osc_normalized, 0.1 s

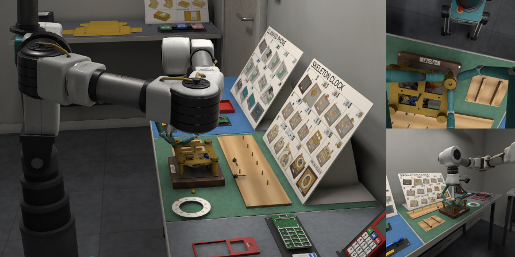R 389 -72 48, 0 0 -100, 37 93 0, 27, tips 0 -20 167, 18 10 167, -17 10 167. Camera 180 -1413 683, 17 91 -38, 98 -19 -1

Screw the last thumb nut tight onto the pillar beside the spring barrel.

[0.004, 0.000, 0.000, 0.001, 0.001, -0.027, 0.72, 0.000, 0.013, 0.000, -0.009, -0.007, 0.001, 0.013, -0.012, 0.000]
